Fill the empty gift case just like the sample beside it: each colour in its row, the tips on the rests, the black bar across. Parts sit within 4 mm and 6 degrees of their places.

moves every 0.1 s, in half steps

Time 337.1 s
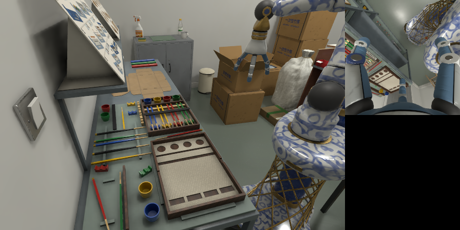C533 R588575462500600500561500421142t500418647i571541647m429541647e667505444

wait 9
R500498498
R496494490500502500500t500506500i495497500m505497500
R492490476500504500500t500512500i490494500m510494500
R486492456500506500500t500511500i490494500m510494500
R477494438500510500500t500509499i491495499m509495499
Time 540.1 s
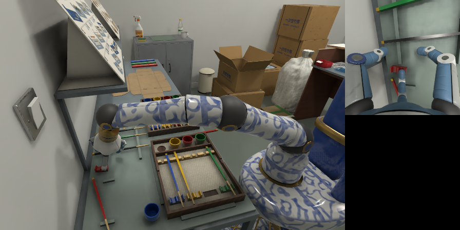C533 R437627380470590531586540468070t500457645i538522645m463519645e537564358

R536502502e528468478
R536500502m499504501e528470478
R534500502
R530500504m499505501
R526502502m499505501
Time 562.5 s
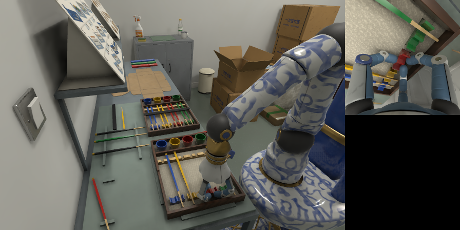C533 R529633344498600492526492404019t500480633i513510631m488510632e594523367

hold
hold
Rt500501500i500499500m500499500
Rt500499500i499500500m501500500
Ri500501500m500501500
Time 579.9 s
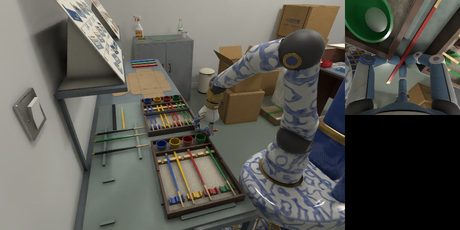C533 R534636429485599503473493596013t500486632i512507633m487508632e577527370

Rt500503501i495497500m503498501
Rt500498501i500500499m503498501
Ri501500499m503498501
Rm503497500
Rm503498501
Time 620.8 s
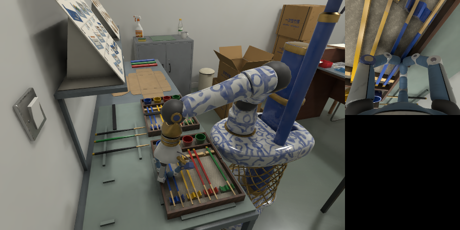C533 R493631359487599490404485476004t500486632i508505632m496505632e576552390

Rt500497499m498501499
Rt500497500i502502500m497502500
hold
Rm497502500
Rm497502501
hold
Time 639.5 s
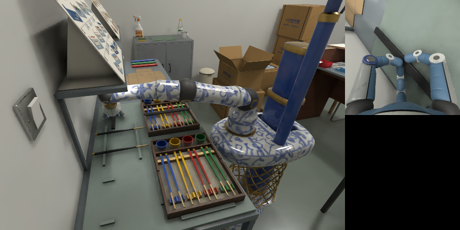C533 R418634465480577561521564427011t500492629i515504633m485503633e512581425

hold
hold
hold
hold
hold
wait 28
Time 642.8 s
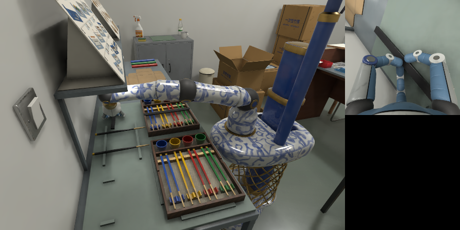C533 R418634465480577561521564427011t500492629i515504633m485502633e512581425

R500490500
R502484500500498500500
R510484502500496502500
R524488502500492504500e532458462
R544488500500486506500e556434446
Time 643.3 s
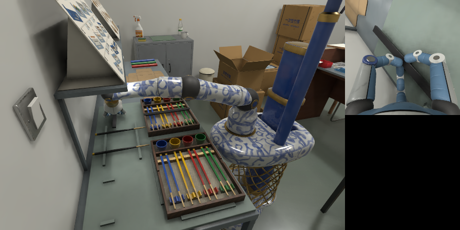C533 R421632465477576560523565427011t500492629i515504633m485502633e516575421

R564484497498480506500e576412447
R584476485496472504500
R600474473496466502500
R608472457496462498500
R608470445496458496500
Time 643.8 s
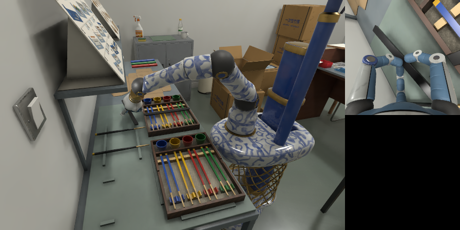C533 R443625459458577548540564434011t500492629i515504633m485502633e543547413

R601472433496458494500
R597476425496458492500e610432535
R591478417498458490500
R587480411500458492500
R581484409500458492500
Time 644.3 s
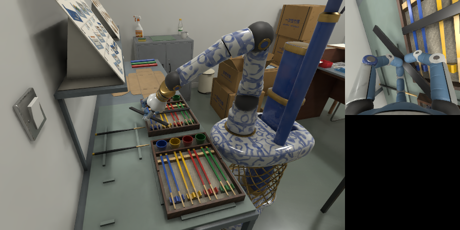C533 R469618437446580526567560455011t500492629i515504633m485502633e574528424

R577486405500458492500e563470565
R573488403500460494500e549478564
R571492399500460496500e536484560
R569498399502460498500e528490542
R567500399502460500500e526496520
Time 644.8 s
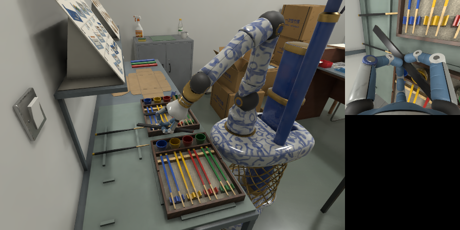C533 R490616409443582504581557486011t500492629i515504633m485502633e587522439

R565502397500460500500e524498506
R563508395500460502500e516500496
R557514398500462504500e512504486
R553518406502466504500e512506474
R543520420500472504500e514508466
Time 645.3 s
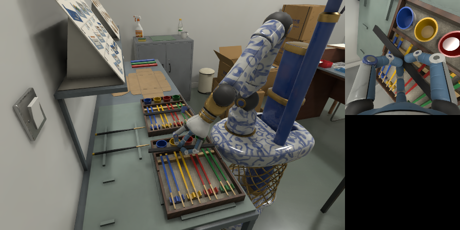C533 R507620381443581485579559516011t500492629i515504633m485502633e592523436

R533522436500476502500e514510464
R524522458500484502500e510510470
R514518474498490502500e506508476
R506514486
R502510494500498500500
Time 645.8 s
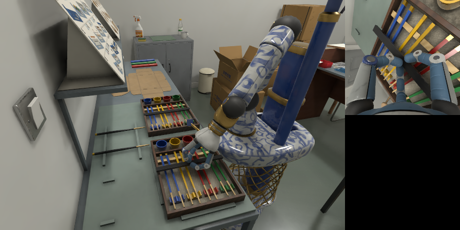C533 R514625370444579477575561527011t500492629i515504633m485502633e596525428

R500506498
hold
hold
hold
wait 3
R498504500502498496500
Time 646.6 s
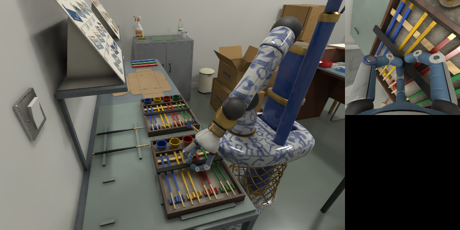C533 R514626369444580477575561527011t500492629i515504633m485502633e596526427

R498508498504496494500
R498506498
R500504500
hold
R498502504
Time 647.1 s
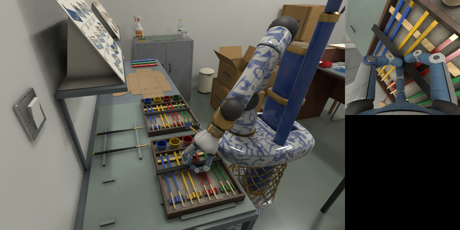C533 R513628369446581477576558530011t500492629i516504633m485501632e593526427

R498502502504500500500
R500500500510500502500
R502498498512500504500
R502498496510500502500
R500500498
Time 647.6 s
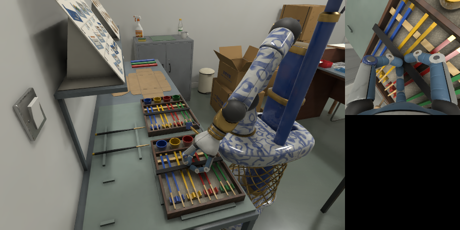C533 R514628369445582484575557534011t500492629i516504633m485501632e594527424

hold
hold
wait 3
Rt500499500i489497493m510498494
Rt500495502i494500496m504501497
Rt500490504i500503499m498505500
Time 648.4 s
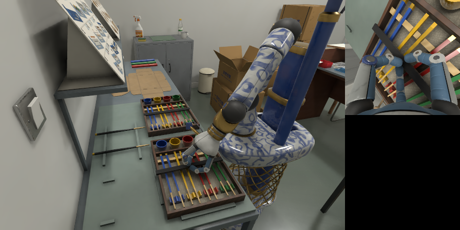C533 R513628369445582484575557534011t500490629i515504633m485501632e594527424

Rt500490504i503505500m496506501
Rt500493502i503506500m496506501
Rm498506501
Ri501502500m500505500
Rm501503500
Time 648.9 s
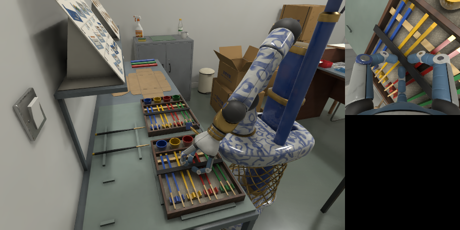C533 R513628369445582484575557534025t500480632i518511633m482509633e594527424

hold
hold
R500496498
R500492496
R500488498
R500486500
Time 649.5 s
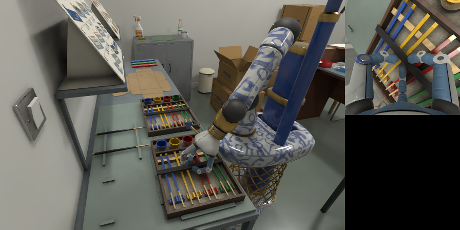C533 R513626368445582484575557534025t500480633i518510633m482510633e593526425

R500490500
hold
hold
hold
R500494500496508498500t500495500i504502500m496502500
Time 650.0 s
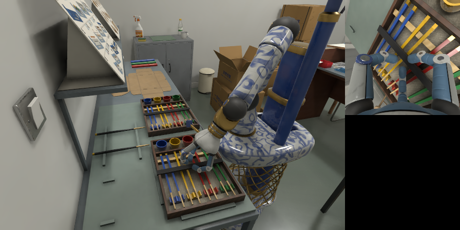C533 R513625368445582484575557533025t500480633i518510633m482510633e593526426

R500488500492516496500
R500488502486526492500m497502500
R500490502478536490500
R500490502472546486500
R502490500470554482500e504502498
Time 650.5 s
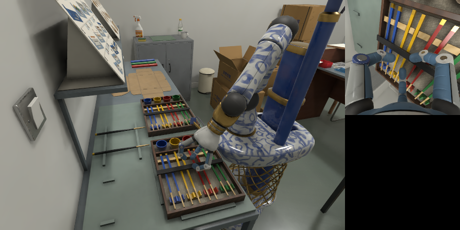C533 R514622369449585485586551495034t500475633i522512633m479513633e593525428

R500492502468562480500
R500494502466564482500
R500494502468566482500
R502494500470566482500
R500496502470566482500e510506482
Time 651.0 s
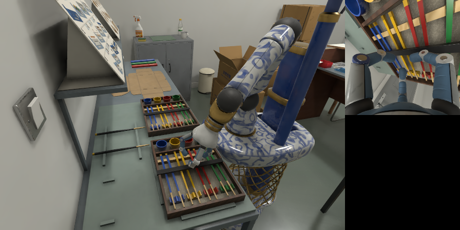C533 R514620369456589488569525432034t500475633i522512633m479513633e594526426

R500496502470568482500
R500496500472568482500
R500498502474568482500
R500498502474570482500e512514476
R500498504476570484500
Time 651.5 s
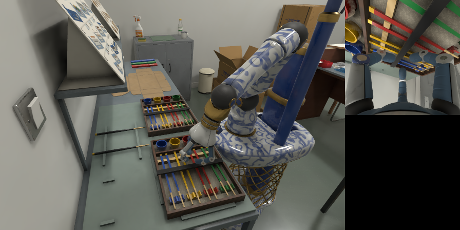C533 R515620369464593490512494401034t500475633i522512633m479513633e597529420

R502500502478570484500
R500500502478570484500
R500500502480570484500e510518466
R500500502482572484500
R500500502482572486500
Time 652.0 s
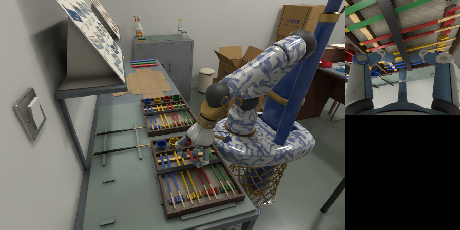C533 R515620370472596492451479415034t500475633i522512633m479513633e600534411

R500500502482572486500
R500500502484572486500e506526464
R500502502486574486500
R500502502488574486500
R500502502488574486500
